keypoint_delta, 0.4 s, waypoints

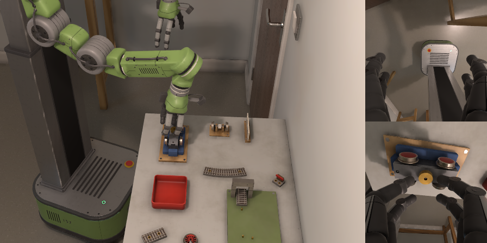R -37 1068 1146, -21 98 -2, 11 0 -99, 35, tips 18 -26 146, 18 25 146, -18 25 146, -18 -25 146. L -42 988 1567, 0 100 0, -38 0 -93, 126, tips 18 74 147, 18 -74 147, -18 -74 147, -18 74 147. Base. Camera 1148, 0 67 74, 100 -1 0

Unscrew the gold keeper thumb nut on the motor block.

R500504501500500494499500503t500502500i500498500m500498500r500502500 L500500500500500500500500500 B500500500
